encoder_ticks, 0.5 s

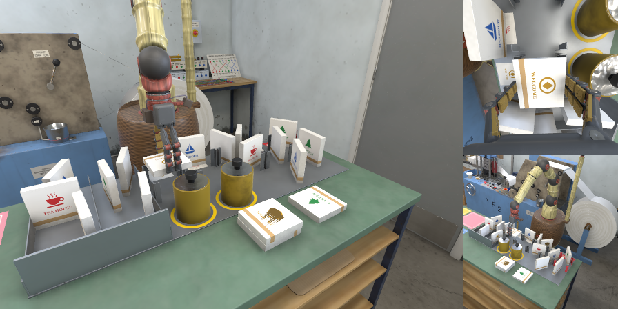R joints 16 5 34 105 1 37 74, 489 -125 105, 0 1 -100, 100 1 0, 103. Torso joints 248. Base. Camera 1180 -327 456, -76 48 -43, 53 85 1
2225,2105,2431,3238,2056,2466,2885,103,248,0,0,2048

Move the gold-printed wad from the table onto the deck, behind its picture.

2223,2139,2458,3229,2048,2411,2899,94,248,0,0,2048
